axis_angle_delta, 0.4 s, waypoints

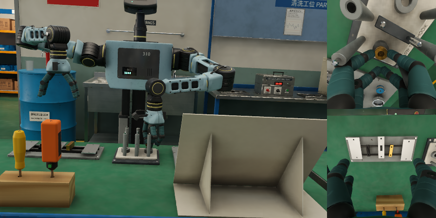R 392 -291 225, 0 0 -100, 0 100 0, 112, tips 19 -66 131, 19 66 131, -19 66 131, -19 -66 131. L 418 80 50, 0 0 -100, -90 -43 0, 19, tips 19 16 131, 19 -18 131, -19 -7 130, -19 5 130. Base. Camera 1563 62 415, -98 4 -19, 4 100 5

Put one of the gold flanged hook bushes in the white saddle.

right position: 0.0 0.0 0.0; thumb: 0.0 0.0 0.0; index: 0.0 0.0 0.0; middle: 0.0 0.0 0.0; ring: 0.0 0.0 0.0
left position: 0.0 0.0 -0.4; gripper: 0.4; thumb: 0.0 -0.8 -0.3; index: 0.0 1.4 -0.5; middle: 0.0 1.1 -0.6; ring: 0.0 -1.1 -0.6
base: 0.0 0.0 0.0
